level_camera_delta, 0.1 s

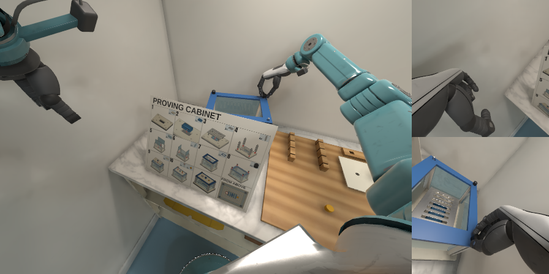R 277 318 588, 0 100 0, -79 0 62, 10, tips 16 34 125, 24 59 126, 6 58 125. L -269 162 216, 1 100 0, 84 0 -54, 30, tips 16 -16 107, 16 -78 107, 6 -44 74. Base. Head -22 46. Camera 506, 0 72 70, 100 0 0

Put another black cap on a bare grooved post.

R500500500500500500490t501506498i499496498m500498499 L500500500t500500500i500500500m500500499 B500500500
